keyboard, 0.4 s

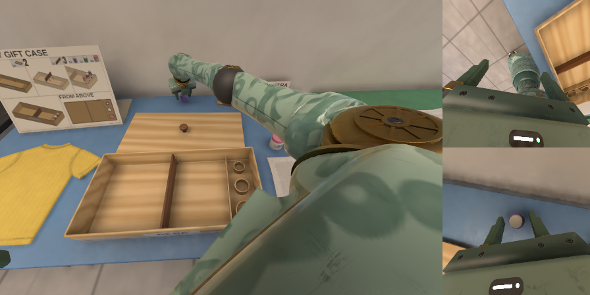R -189 454 682, -20 89 42, 90 0 44, 52. L -343 257 -34, -1 100 0, 67 0 74, 110. Base. Head -48 52. Camera 490, 0 79 61, 100 0 0

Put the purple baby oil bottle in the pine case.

R> x11
